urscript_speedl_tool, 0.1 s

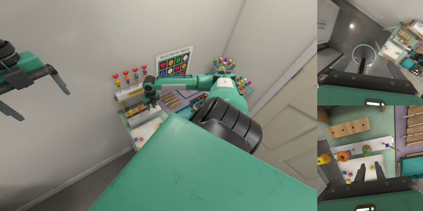R -51 630 532, -1 100 0, 85 0 52, 29. L -323 248 229, 0 100 0, 59 0 80, 110. Camera 775, 0 75 66, 100 0 0

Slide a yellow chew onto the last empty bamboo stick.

speedl(in_tool([-0.071, 0.001, 0.054, 0.00, 0.01, 0.65]), a=5) # right
rq_move(188) # right
speedl(in_tool([0.000, 0.001, 0.000, 0.00, 0.00, 0.00]), a=5) # left
rq_move(0) # left
